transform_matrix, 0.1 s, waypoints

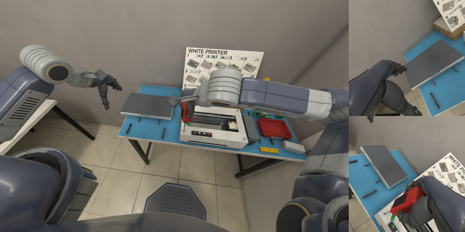R 412 9 1058, 0 5 -100, 90 43 2, 36, tips 15 20 124, 21 71 125, 4 71 125, -13 69 121, -28 67 109. L 434 330 1073, 0 -1 -100, -100 0 0, 96, tips 15 12 123, 21 -105 125, 4 -106 125, -12 -107 122, -28 -104 102. Base. Camera 105 12 1428, 60 9 -80, 15 -99 0
right matrix: -0.432 0.902 -0.001 0.412 0.901 0.431 0.046 0.009 0.042 0.019 -0.999 1.058; gripper: 0.036; thumb: 0.015 0.020 0.124; index: 0.021 0.071 0.125; middle: 0.004 0.071 0.125; ring: -0.013 0.069 0.121; little: -0.028 0.067 0.109
left matrix: 0.000 -1.000 -0.001 0.434 -1.000 0.000 -0.005 0.330 0.005 0.001 -1.000 1.073; gripper: 0.096; thumb: 0.015 0.012 0.123; index: 0.021 -0.105 0.125; middle: 0.004 -0.106 0.125; ring: -0.012 -0.107 0.122; little: -0.028 -0.104 0.102
base: 0.000 0.000 0.000

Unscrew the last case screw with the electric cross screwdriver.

right matrix: -0.432 0.902 -0.004 0.411 0.901 0.432 0.042 0.008 0.040 0.014 -0.999 1.052; gripper: 0.022; thumb: 0.016 0.048 0.116; index: 0.021 0.056 0.122; middle: 0.004 0.063 0.122; ring: -0.012 0.066 0.121
left matrix: 0.000 -1.000 -0.001 0.435 -1.000 0.000 -0.004 0.330 0.004 0.001 -1.000 1.072; thumb: 0.015 0.012 0.124; index: 0.022 -0.106 0.124; ring: -0.013 -0.107 0.121; little: -0.028 -0.104 0.103
